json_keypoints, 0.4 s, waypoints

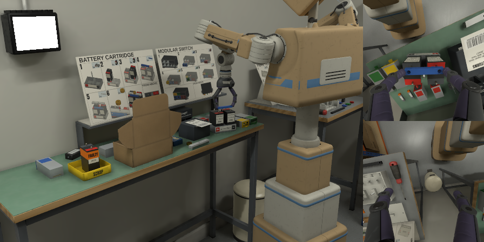R 341 -377 177, 0 0 -100, 0 100 0, 126, tips 0 -74 146, 0 74 147. L 386 170 143, 0 0 -100, 16 99 0, 79, tips 0 49 146, 0 -46 146. Base. Camera -1062 1305 602, 82 -50 -28, -52 -85 -2
{"right": {"points": [341.1, -377.4, 297.3, 340.9, -450.2, 177.1, 340.9, -304.1, 177.4], "thumb": [0.0, -74.4, 146.1], "index": [0.0, 73.6, 146.7]}, "left": {"points": [385.7, 169.5, 263.1, 394.0, 218.5, 143.2, 378.4, 120.8, 143.0], "thumb": [0.0, 49.3, 146.0], "index": [0.0, -46.3, 146.4]}, "base": [0.0, 0.0, 0.000]}

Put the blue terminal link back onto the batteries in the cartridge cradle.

{"right": {"points": [341.2, -377.3, 297.2, 340.9, -450.0, 177.0, 341.0, -303.9, 177.4]}, "left": {"points": [386.1, 169.3, 247.7, 393.5, 211.1, 127.8, 379.9, 127.9, 127.6], "thumb": [0.0, 38.3, 145.4], "index": [0.0, -31.2, 145.4]}}
